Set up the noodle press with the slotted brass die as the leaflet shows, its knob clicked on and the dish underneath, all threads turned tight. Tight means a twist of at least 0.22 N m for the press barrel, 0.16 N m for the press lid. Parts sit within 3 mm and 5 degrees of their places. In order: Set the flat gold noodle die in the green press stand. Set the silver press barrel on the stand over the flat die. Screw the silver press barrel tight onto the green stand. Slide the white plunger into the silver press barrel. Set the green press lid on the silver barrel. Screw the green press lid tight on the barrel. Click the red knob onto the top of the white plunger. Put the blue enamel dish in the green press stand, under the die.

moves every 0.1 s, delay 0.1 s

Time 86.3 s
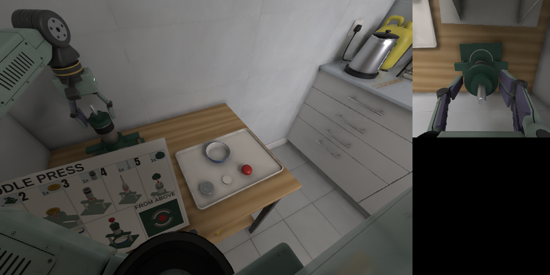C547 R414587349500600500419500441074e412551263 E474547

R500500500500445500500
R500500500500444500500
R500500500500444500500e505485496
R500500500500445500500
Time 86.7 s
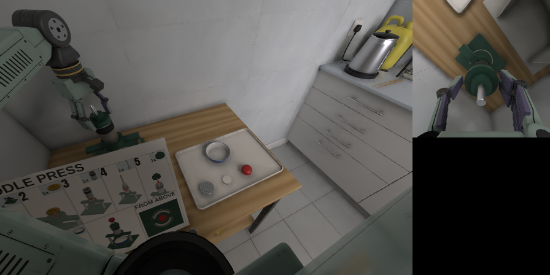C547 R414587349500600500489500401074e413546261 E474547

R500499500500446500500
R500500500500446500500
R500500500500445500500e502494498
R500500500500445500500e500499499
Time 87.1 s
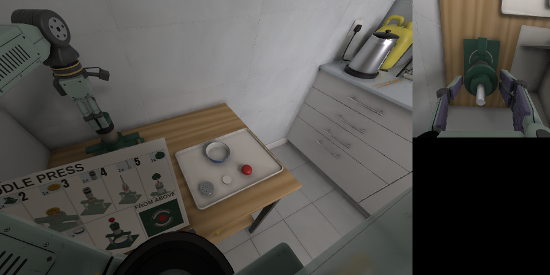C547 R414587349500600500565500424074e415541260 E474547

R500500500500445500500e500499499
R500500500500445500500e499502500
R500499500500445500500
R500500500500445500500e499503500
